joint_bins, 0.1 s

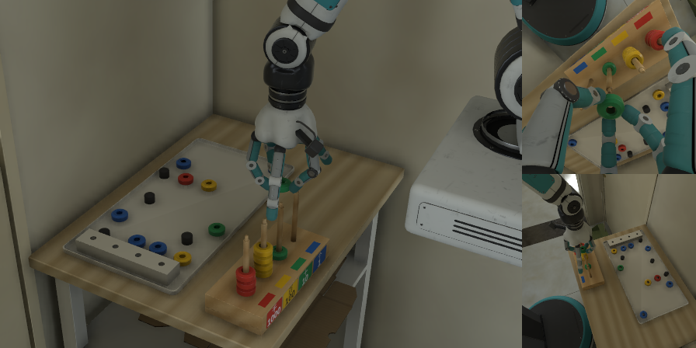R joints -14 14 136 0 30 16, 409 87 200, 0 0 -100, 100 -4 0, 27, tips 0 -20 145, 89 -29 145, 14 18 145, -12 17 145, -100 -33 140. Torso joints 765. Base. Camera -53 1099 915, 38 -76 -53, -89 -46 3

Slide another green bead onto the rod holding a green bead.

128 133 128 128 123 128 19 128 128 128 128 128 128 128 128 128 128 128 128 128 128 128 128 128 128 128
